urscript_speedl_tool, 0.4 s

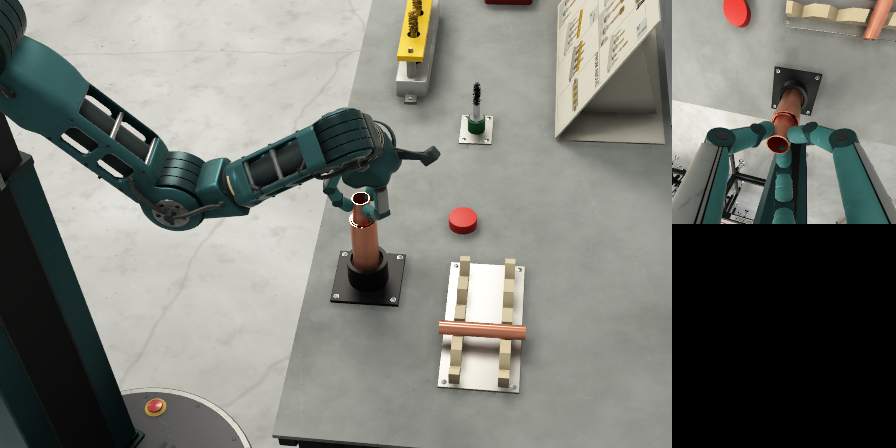R -54 1132 1162, -10 98 17, -52 9 -85, 21, tips 0 -22 152, 12 7 146, -18 11 152. Base. Camera 1308, -6 71 70, 100 8 0

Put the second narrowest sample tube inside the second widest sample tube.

speedl(in_tool([0.010, 0.002, 0.042, -0.02, -0.01, 0.00]), a=5)
rq_move(242)
set_thumb([0.003, -0.040, 0.018])
set_index([0.008, 0.003, 0.004])
set_middle([-0.043, 0.039, 0.030])
set_base([0.000, 0.000, 0.000])
